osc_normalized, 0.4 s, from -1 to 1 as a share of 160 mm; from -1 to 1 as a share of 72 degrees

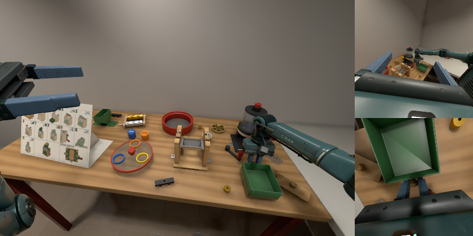R 545 -271 926, -21 -2 -98, 0 100 -2, 21. L 328 232 1353, 55 -83 -7, -83 -54 -12, 110. Base. Camera 117 12 1437, 82 11 -56, 14 -99 0

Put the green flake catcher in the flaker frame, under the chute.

[-0.143, 0.222, 0.440, 0.039, 0.014, -0.193, 0.98, 0.000, 0.000, 0.000, 0.000, 0.000, 0.000, -1.00, 0.000, 0.000, 0.000]
